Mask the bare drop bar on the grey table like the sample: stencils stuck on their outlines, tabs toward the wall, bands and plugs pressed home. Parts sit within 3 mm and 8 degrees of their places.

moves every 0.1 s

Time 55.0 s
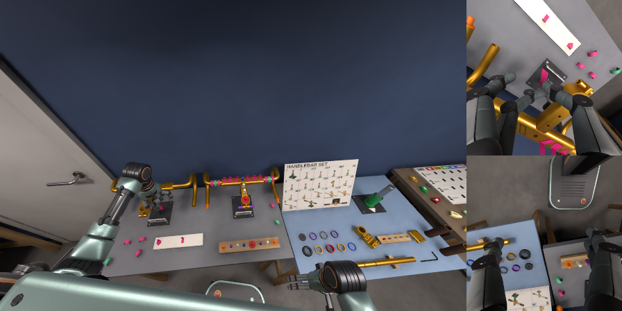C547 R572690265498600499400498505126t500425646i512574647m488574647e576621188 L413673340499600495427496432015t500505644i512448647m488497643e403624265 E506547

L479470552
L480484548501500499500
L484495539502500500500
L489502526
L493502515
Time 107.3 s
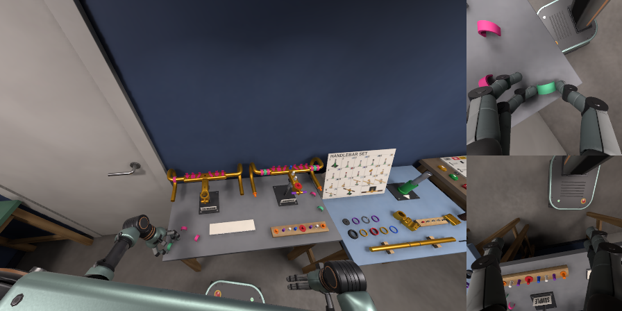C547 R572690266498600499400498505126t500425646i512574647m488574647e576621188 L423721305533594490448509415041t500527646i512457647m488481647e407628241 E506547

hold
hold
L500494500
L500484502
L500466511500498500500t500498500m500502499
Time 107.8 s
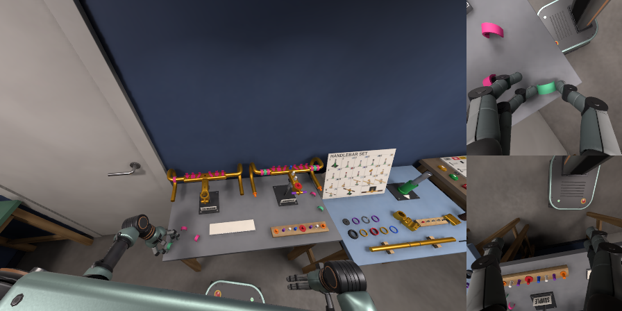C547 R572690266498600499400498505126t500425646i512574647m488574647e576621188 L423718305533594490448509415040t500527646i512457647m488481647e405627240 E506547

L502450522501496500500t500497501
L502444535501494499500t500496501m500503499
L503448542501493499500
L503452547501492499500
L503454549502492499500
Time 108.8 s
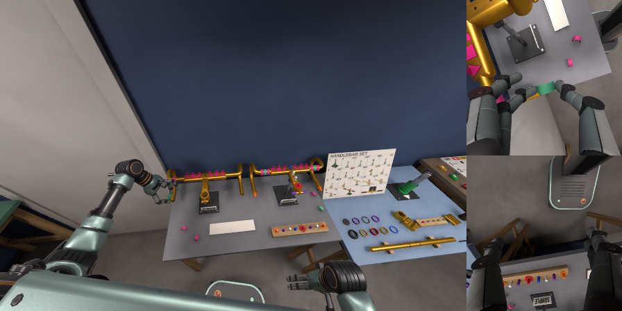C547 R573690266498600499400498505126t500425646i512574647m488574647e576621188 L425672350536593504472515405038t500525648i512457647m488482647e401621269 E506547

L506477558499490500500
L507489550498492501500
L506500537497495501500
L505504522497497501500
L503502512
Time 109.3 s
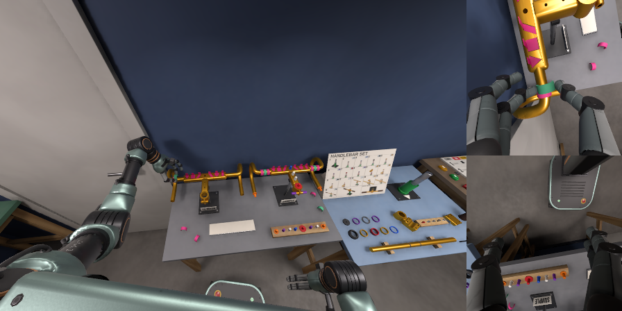C547 R572690265498600498400498505126t500425646i512574647m488574647e575620187 L428667373535594504484510402038t500525648i512457647m488482647e414616291 E506547

L501501503500499501500
L500500500
hold
hold
L500500500502502501500
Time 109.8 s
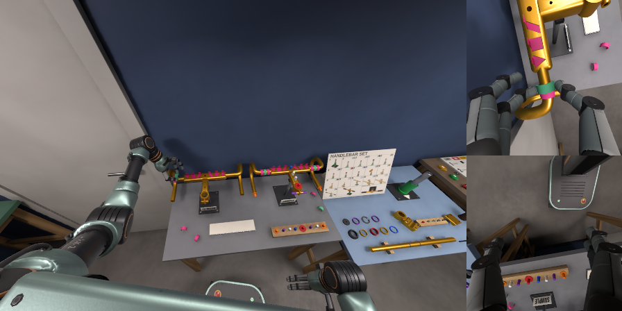C547 R573690265498600499400498505126t500425646i512574647m488574647e576620187 L428668374534594504485509402038t500525648i512457647m488482647e416615293 E506547

L500502500503505501500
L500504499503505500500
L500506499503503500500
L500506499502502500500
L501506499
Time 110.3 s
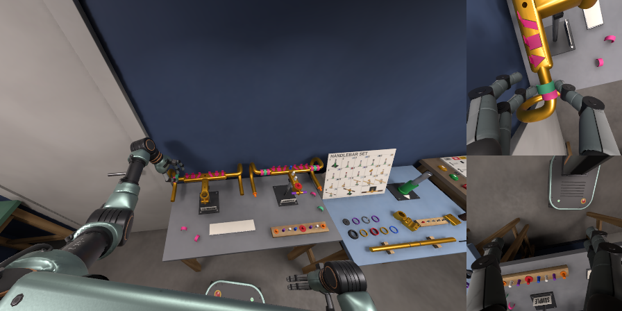C547 R572690265498600499400498505126t500425646i512574647m488574647e576620187 L428671375534594506479514403038t500525648i512457647m488482647e416616292 E506547

L501506499
L500506499
L500507499
L500508499
L500506499
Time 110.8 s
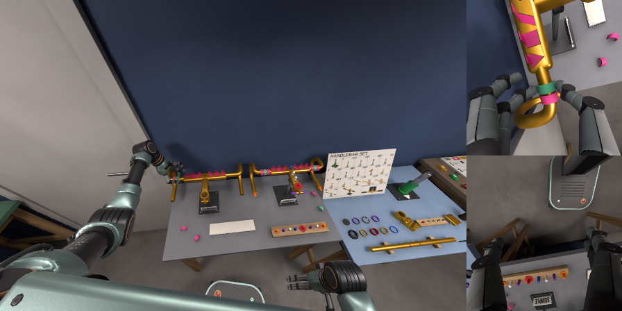C547 R572690265498600499400498505126t500425646i512574647m488574647e576620187 L428675375534594506478514403038t500525648i512457647m488482647e417617292 E506547

L500502499
hold
hold
Lt500508500i500509500m500495500
Lt500507499m500495499
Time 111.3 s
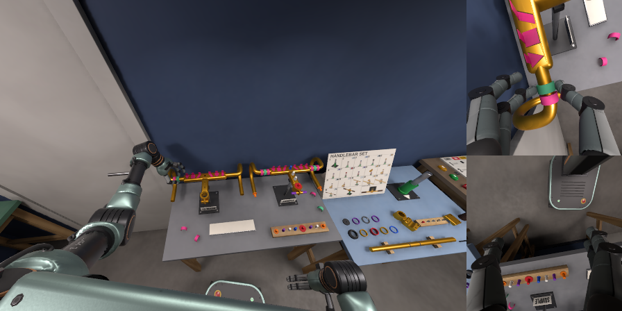C547 R572690265498600499400498505126t500425646i512574647m488574647e576620187 L428675375534594506478514403039t500527648i512459647m488481647e417616293 E506547

Lt500506499i500508500
Lt500506499m500494500
Lm500493501
Lt500502499m500492501
Li500502499m500493500
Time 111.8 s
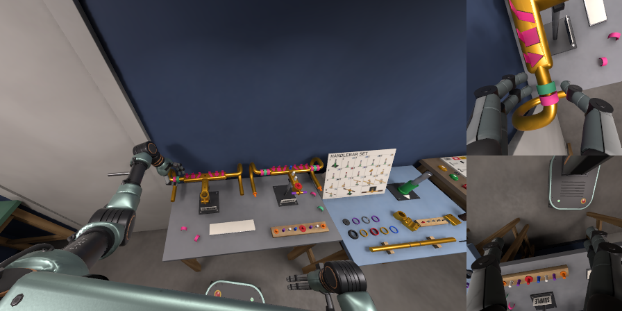C547 R572690265498600499400498505126t500425646i512574647m488574647e576620187 L428676375534594506478514403049t500536646i512466647m488472647e417617292 E506547

Li500503499
Li500504499m500498500
Li500505499
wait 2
Li500504500
L500498498i500503500
L500493498i500503501
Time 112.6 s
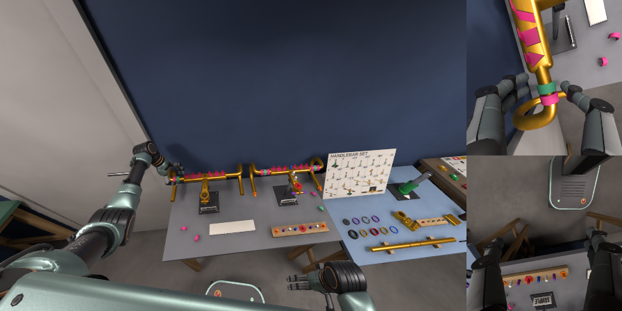C547 R572690265498600499400498505126t500425646i512574647m488574647e576620187 L428675375534594506478514403050t500535646i512468647m488468647e417617292 E506547

L501487498500501501500i500502500
L501484498500507506500i500501500
L502485498501513511500i500499500
L503489498501515513500t500499500i500498500
L503494498501513511500i500498500
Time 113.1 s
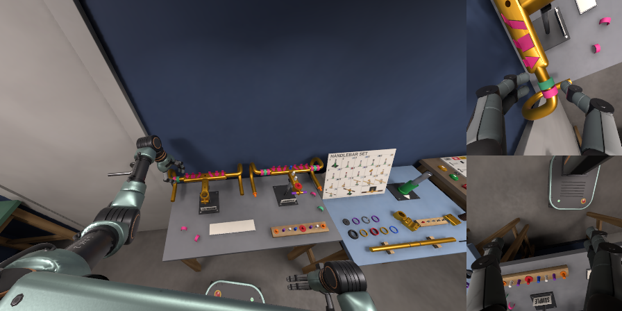C547 R572690265498600499400498505126t500425646i512574647m488574647e576620187 L429669374521598502461510409049t500535646i512469647m488468647e420617293 E506547

L501497499501508507500
hold
hold
hold
hold
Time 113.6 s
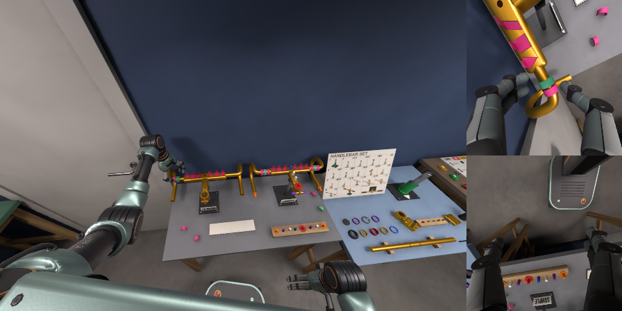C547 R573690265498600499400498505126t500425646i512574647m488574647e576620187 L429669374517599502456509411049t500534646i512468647m488468647e422617294 E506547

hold
L501499498
hold
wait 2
Lt500491500m500506500
Lt500493501m500504501
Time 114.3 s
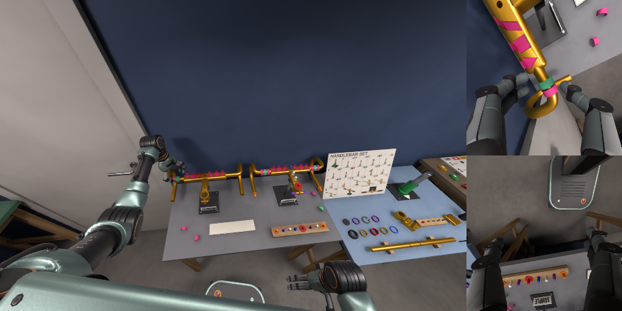C547 R572690265498600499400498505126t500425646i512574647m488574647e576620187 L429669374517599502456509411047t500532646i512468647m488469647e422618293 E506547

L500499499t500493501m500505501
Lt500493501m500505501
Lt500492500m500506500
Lt500491499m500507500
Lt500490498m500507499
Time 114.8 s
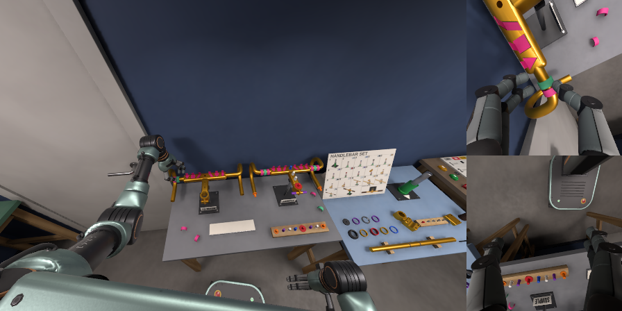C547 R572690265498600499400498505126t500425646i512574647m488574647e576620187 L429669374517599502456509411030t500520647i512468647m488477648e422618293 E506547

Lt500490498m500507499
Lt500491498m500507499
Lt500492498m500507499
Lm500506499
Lm500507499
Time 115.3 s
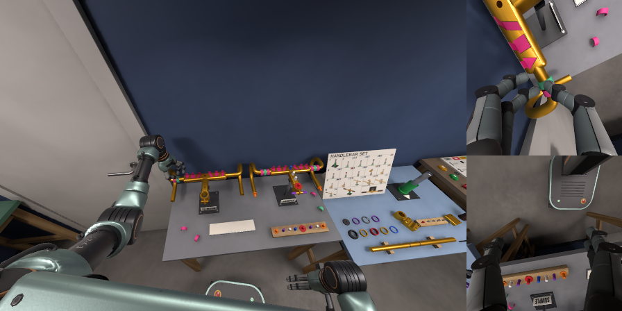C547 R572690265498600499400498505126t500425646i512574647m488574647e576620187 L429669374517599502456509411012t500507644i512468647m488487646e422618293 E506547

Lm500508498
L500500499t500499500
L500502499m500504499
L500505499
L500507499
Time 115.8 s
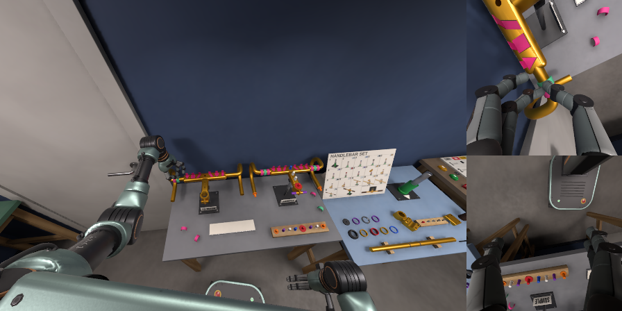C547 R572690265498600499400498505126t500425646i512574647m488574647e576620187 L429670374517599502456509411007t500506644i512468647m488495645e422618293 E506547

L501509499
L501513498m500502499
L501518498t500504503m500502500
L501522497t500507505m500503500
L501522497t500510507m500504501
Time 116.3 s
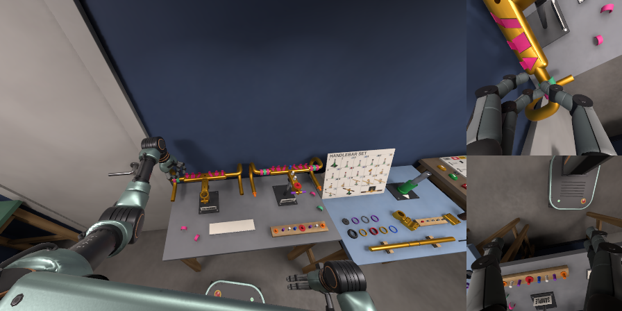C547 R572691266498600499400498505126t500425646i512574647m488574647e575621189 L428672376516599504456511411004t500502642i512468647m488495644e422618296 E506547

Lt500514508m500505501
Lt500517509m500506501
hold
L500522496
L500516496
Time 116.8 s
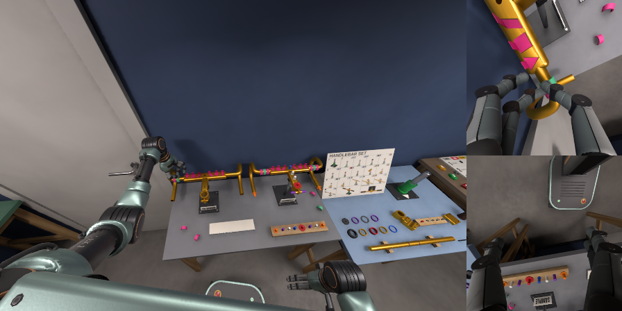C547 R572691266497600499400498505126t500425646i512574647m488574647e575621190 L428671377516599505456512411004t500503644i512468647m488496646e422618296 E506547

L499509496
L499502496t500503500m500499498
L498496495t500504498
L499494495t500503496
L500494497t500502498
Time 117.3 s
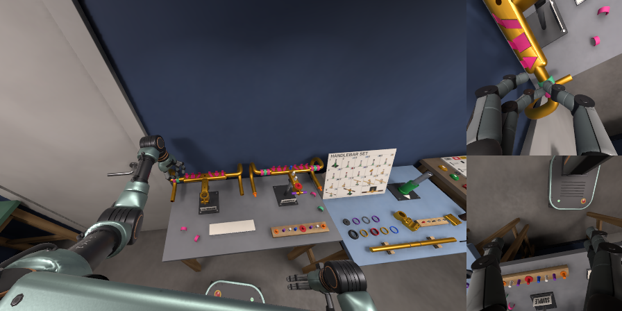C547 R573690265498600498400498505126t500425646i512574647m488574647e576620187 L429670374517599502456509411008t500507643i512468647m488496644e422618293 E506547

Lt500500501
Lt500499502
Lt500498502
L500501500
L500502499t500499500
